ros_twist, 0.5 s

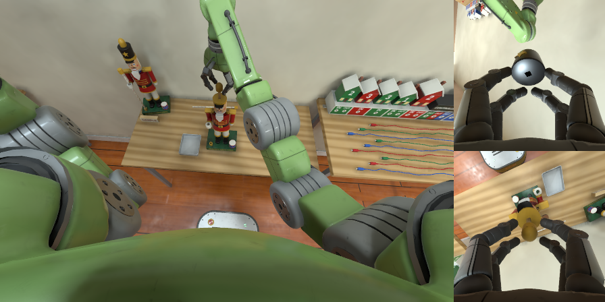R 574 72 421, 1 2 -100, 32 95 3, 35, tips 18 -26 146, 18 26 146, -18 26 146, -18 -25 146. L 432 234 829, 74 -61 -30, 58 79 -20, 51, tips 18 32 147, 18 -36 147, -18 -11 142, -18 11 142. Base. Camera 95 7 884, 43 3 -90, 8 -100 0

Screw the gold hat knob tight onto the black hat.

right_twist: {linear: {x: 0.021, y: 0.021, z: -0.001}, angular: {x: 0.02, y: 0.01, z: 1.62}}
right_gripper: {position: 0.036}
right_thumb: {thumb_x: 0.000, thumb_y: 0.000, thumb_z: 0.000}
right_index: {index_x: 0.000, index_y: 0.000, index_z: 0.000}
right_middle: {middle_x: 0.000, middle_y: 0.000, middle_z: 0.000}
right_ring: {ring_x: 0.000, ring_y: 0.000, ring_z: 0.000}
left_twist: {linear: {x: 0.001, y: 0.000, z: 0.000}, angular: {x: 0.00, y: 0.00, z: 0.00}}
left_gripper: {position: 0.037}
left_thumb: {thumb_x: 0.000, thumb_y: 0.000, thumb_z: 0.000}
left_index: {index_x: 0.000, index_y: 0.000, index_z: 0.000}
left_middle: {middle_x: 0.000, middle_y: 0.000, middle_z: 0.000}
left_ring: {ring_x: 0.000, ring_y: 0.000, ring_z: 0.000}
cmd_vel: {linear: {x: 0.000, y: 0.000}, angular: {z: 0.000}}
